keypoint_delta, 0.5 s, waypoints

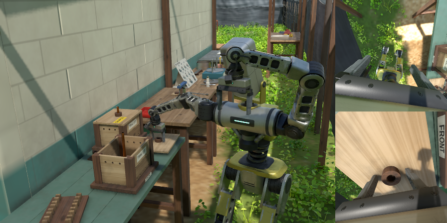R -102 866 2123, 8 99 13, -86 0 52, 76. L 235 396 1243, 0 100 0, -79 0 61, 110. Base. Camera 906, -1 30 95, 100 5 0

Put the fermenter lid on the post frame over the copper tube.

R501500500464500521533499479 L500500500 B500500500
